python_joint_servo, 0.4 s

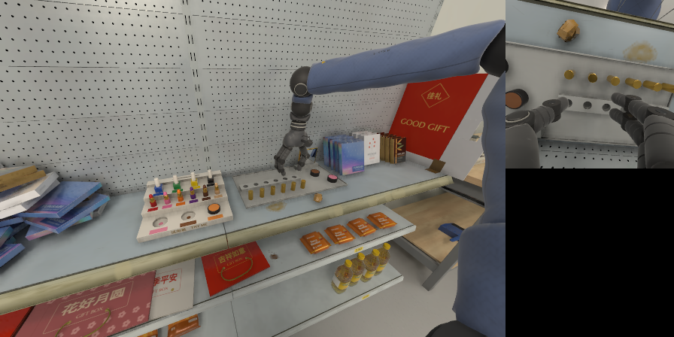R joints 143 47 -139 105 -73 32 43, 722 -402 94, 0 5 -100, -10 99 5, 72, tips 0 -48 177, 15 46 178, -15 46 178. Torso joints 526. Base. Head -18 28. Camera 142 -35 450, 84 -27 -47, -31 -95 0
arm.servo_j([2.488, 0.818, -2.418, 1.836, -1.275, 0.558, 0.753])
arm.gripper.move(0.072)
arm.move_thumb(0.000, -0.048, 0.177)
arm.move_index(0.015, 0.046, 0.178)
arm.move_middle(-0.015, 0.046, 0.178)
torso.move(0.526)
base.move(0.000, 0.000, 0.000)
head.move(-0.316, 0.487)

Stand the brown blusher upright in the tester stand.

arm.servo_j([2.504, 0.853, -2.523, 1.682, -1.311, 0.561, 0.530])
arm.gripper.move(0.073)
arm.move_thumb(0.000, -0.049, 0.177)
arm.move_index(0.015, 0.047, 0.178)
arm.move_middle(-0.015, 0.047, 0.178)
